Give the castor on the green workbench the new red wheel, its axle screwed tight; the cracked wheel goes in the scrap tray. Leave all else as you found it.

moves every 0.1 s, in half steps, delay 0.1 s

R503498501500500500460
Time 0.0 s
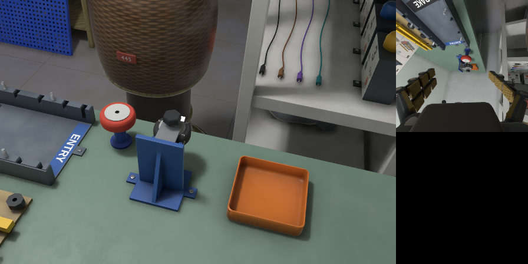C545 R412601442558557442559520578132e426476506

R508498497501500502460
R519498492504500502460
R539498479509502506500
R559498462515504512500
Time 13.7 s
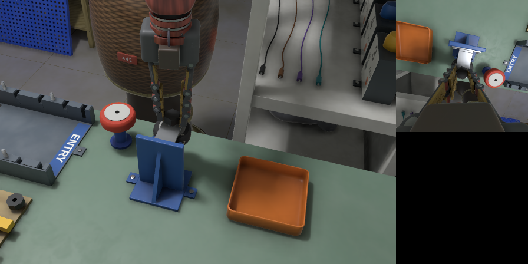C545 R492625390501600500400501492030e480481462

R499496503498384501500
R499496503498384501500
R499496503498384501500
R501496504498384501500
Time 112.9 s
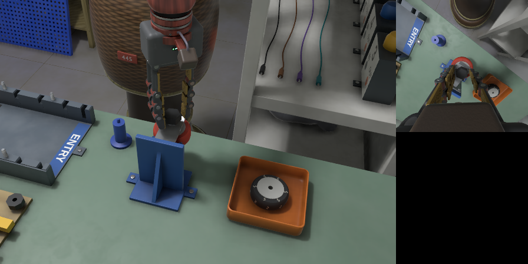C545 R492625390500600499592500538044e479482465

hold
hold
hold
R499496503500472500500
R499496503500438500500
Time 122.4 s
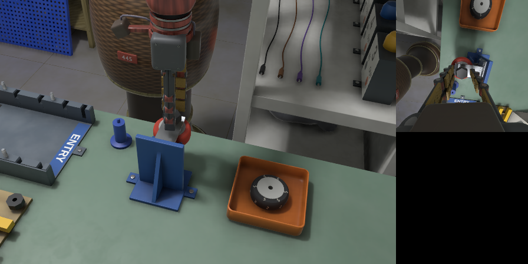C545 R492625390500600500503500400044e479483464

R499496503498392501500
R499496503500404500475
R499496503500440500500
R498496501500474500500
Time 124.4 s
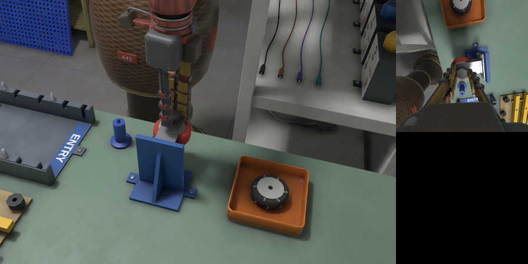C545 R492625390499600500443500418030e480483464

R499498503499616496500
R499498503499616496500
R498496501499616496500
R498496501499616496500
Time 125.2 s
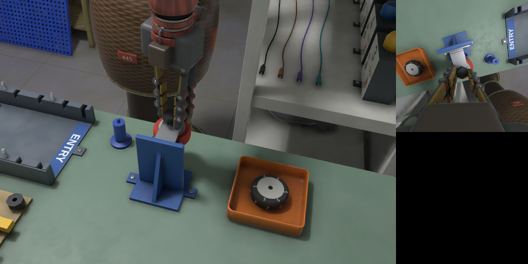C545 R492625390499600501424499565030e480483464

R498496504496614498500
R498496504496616498500
R498496504496616498500
R498496504497616499500
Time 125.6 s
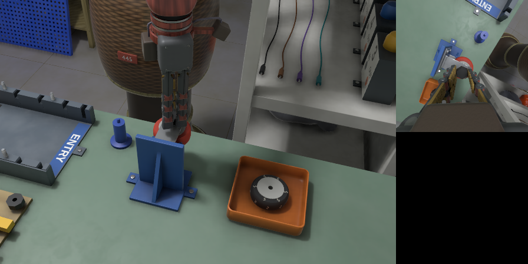C545 R492625390500600501487499599030e479483464

R498496504497616499500
R498496504497614499500
R498496504499608498500
R498496504500596500514
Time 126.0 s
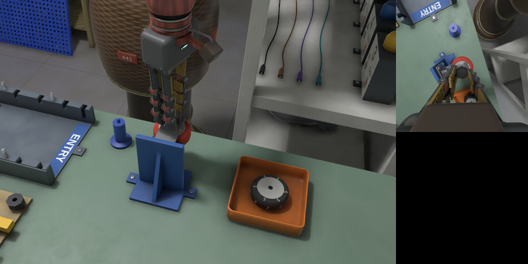C545 R492626390501600500565499576030e479483464

R498496504500560500500
R498496504499526498500
hold
hold
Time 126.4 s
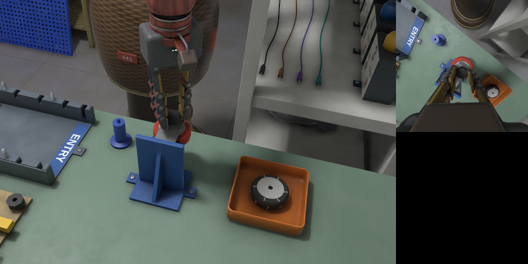C545 R492626390501600500593500538031e479483464

hold
hold
hold
hold
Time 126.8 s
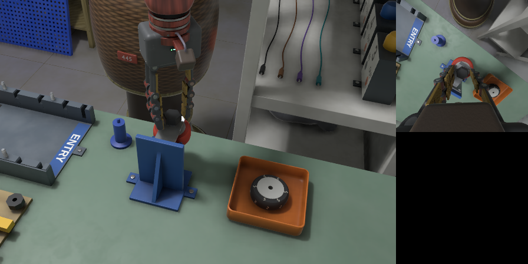C545 R492626390501600500593499538044e479483464

hold
R499496503498470501500
R499496503498438501500
R499498503499410503500
R499498503501394502500
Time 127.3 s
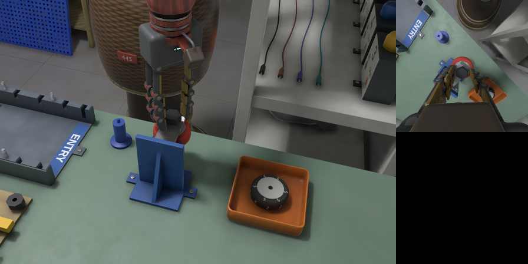C545 R492625390501600499578500563044e479483465

R499496503500386500500
R497496502500386500500
R498496504498386501500
R499496503498384501500
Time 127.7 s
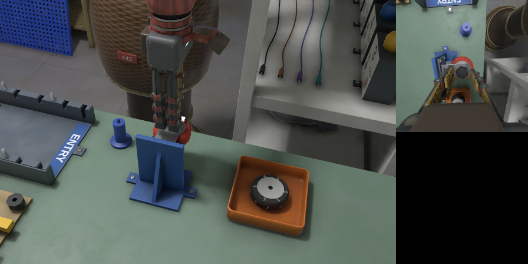C545 R492626390501600500507500600044e479483464

R499496503498384501500
R498496501499386503500
R498496501499386503500
R499496503500384500500
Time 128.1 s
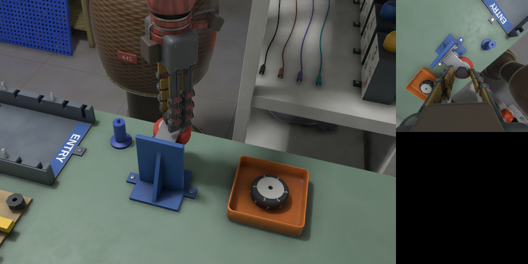C545 R492626390500600499431500572044e479483465

R498496504500384500500
R498496504498384501500
R499496503499384503500
R499498503499386503500
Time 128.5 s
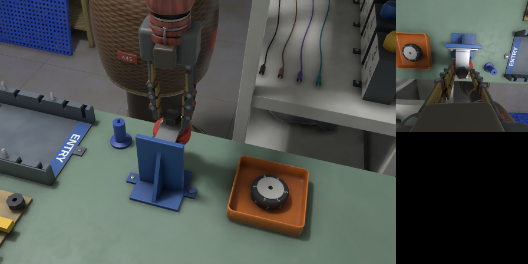C545 R492625390501600500400501507044e479483465

R498498501498386501500
R498496501498386501500
R499496503498384501500
R499496503499384503500
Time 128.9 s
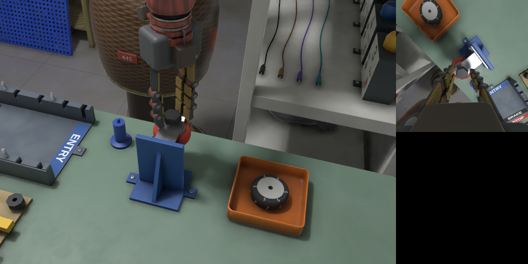C545 R492626390501600499427500431044e479483465

R498496504499384503500
R499496503500386500500
R499496503500386500500
R498496501498386501500
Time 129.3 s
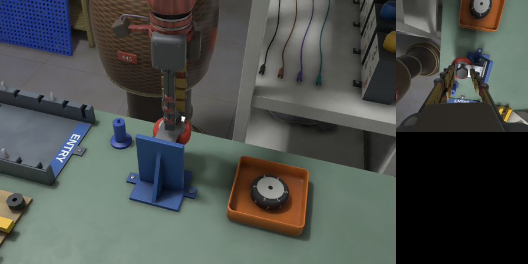C545 R492626390501600500503500400044e479483465

R498496501498392501500
R498498504499404503475
R499498503498438501500
R499496503500474500500
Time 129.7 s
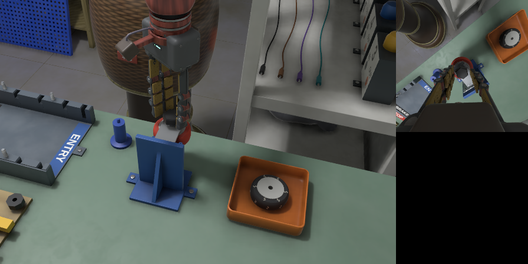C545 R492626390500600500576500435044e479483465

hold
hold
hold
hold
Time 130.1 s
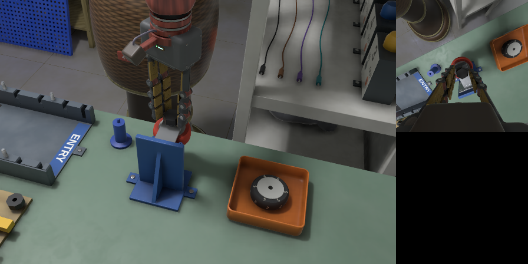C545 R492626390500600500579500439031e479483464

hold
hold
R499496503500530500500
R499496503499562498500
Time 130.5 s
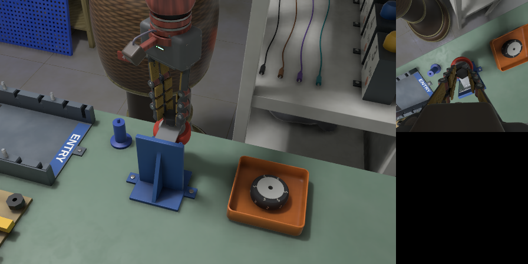C545 R492626390500600500578500438030e479483464

R499496503499588498500
R499496503501604497500
R499496503501614497500
R499496503501616497500
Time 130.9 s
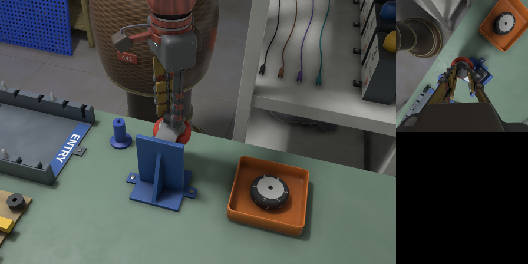C545 R492626390500600500523500403030e479483464

R499496503501616497500
R499496503498614497500
R499496503498614497500
R499496503499616496500
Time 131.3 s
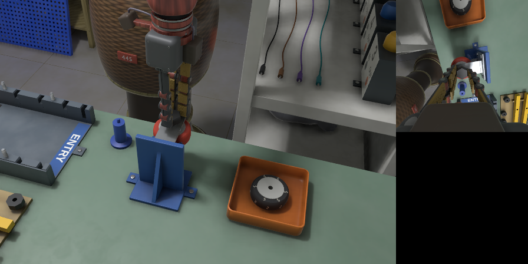C545 R492626390499600500443500418030e480483464

R499496503498616497500
R499496503498616497500
R498496501498616497500
R498496501498614497500
